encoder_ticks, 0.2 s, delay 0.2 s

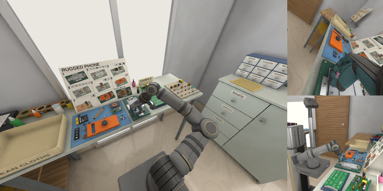R joints 86 82 115 114 -52 78 -31, 402 -21 866, 0 -1 -100, 42 91 0, 1, tips 15 29 91, 16 47 92, 5 37 57. Torso joints 368. Base. Camera 15 119 1352, 69 -35 -63, -46 -89 0
3024,2980,3361,3344,1452,2932,1694,1,15,29,91,16,47,92,5,37,57,368,0,0,2048

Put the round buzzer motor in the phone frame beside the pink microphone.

3024,2980,3360,3344,1451,2932,1694,5,15,26,91,16,51,92,5,37,57,368,0,0,2048
